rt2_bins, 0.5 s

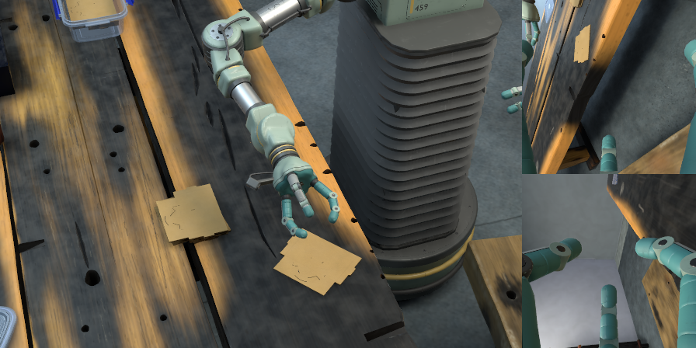R 651 -526 220, 99 4 -14, -15 38 -91, 59, tips 0 -38 146, 32 19 147, -32 19 147. L 496 18 215, -13 -86 -49, -82 37 -44, 142, tips 0 82 147, 71 -41 147, -71 -41 147. Camera 1746 -970 1482, -69 21 -69, 30 95 -1

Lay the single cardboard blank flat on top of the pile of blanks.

0 119 105 89 128 180 76 149 128 128 128 128 128 128 128 128 128 128 128 128 128 128 128 0 128 128 128 128 128 128 128 128 128
